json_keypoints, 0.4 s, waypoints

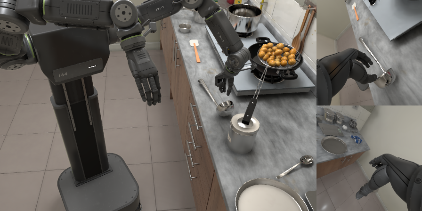R 543 87 844, 0 0 -100, 100 0 0, 81, tips 13 -10 103, 18 89 104, 3 90 105, -11 90 102, -24 88 86. L 368 561 541, 27 -12 -95, 94 -17 29, 28, tips 13 -19 104, 20 -60 105, 5 -59 105, -8 -33 55, -17 -32 50. Camera 1101 -202 1323, -66 38 -65, 49 87 1
{"right": {"points": [542.9, 87.4, 963.9, 492.4, 87.2, 843.9, 593.0, 87.2, 843.8], "thumb": [12.5, -10.3, 103.3], "index": [17.8, 89.0, 104.3], "middle": [3.3, 89.6, 105.3], "ring": [-10.6, 89.9, 102.2], "little": [-23.7, 87.8, 85.8]}, "left": {"points": [335.5, 575.4, 655.7, 390.7, 556.5, 548.1, 345.6, 564.8, 534.2], "thumb": [12.7, -18.9, 104.2], "index": [19.8, -59.7, 105.5], "middle": [5.2, -59.2, 105.3], "ring": [-8.4, -33.4, 55.3], "little": [-17.5, -32.4, 50.2]}}

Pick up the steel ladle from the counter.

{"right": {"points": [543.2, 87.5, 963.7, 492.7, 87.2, 843.8, 593.3, 87.2, 843.7]}, "left": {"points": [388.7, 561.9, 609.5, 444.3, 543.3, 502.0, 398.5, 551.3, 488.0], "thumb": [12.8, -18.2, 104.6], "index": [19.8, -59.4, 105.5], "middle": [5.2, -59.4, 105.3], "ring": [-8.5, -33.4, 55.1], "little": [-18.0, -32.4, 50.3]}}
